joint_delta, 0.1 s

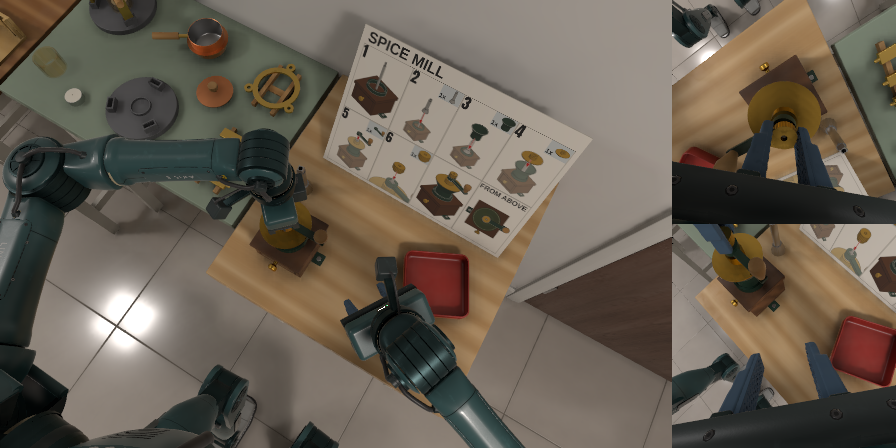R joints 73 46 -63 122 -101 79 14, 429 -83 211, 27 42 -87, 85 -53 1, 46. L joints 86 30 -80 92 -93 98 -163, 485 111 179, 0 -1 -100, 70 71 0, 24. Torso joints 422. Base. Camera 304 -106 927, 27 17 -95, 52 -86 0

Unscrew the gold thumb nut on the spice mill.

L497500505501496503757491 B500500500
